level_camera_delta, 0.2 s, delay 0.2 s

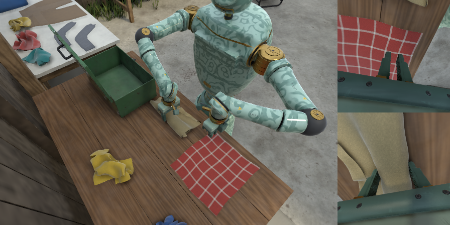R -14 846 598, 0 100 0, -79 0 -61, 61. L 182 745 426, 1 100 0, 78 0 63, 14. Base. Camera 863, -2 81 59, 100 2 0

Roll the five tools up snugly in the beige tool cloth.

R500501500500500500497 L500500500500500500500 B500500500
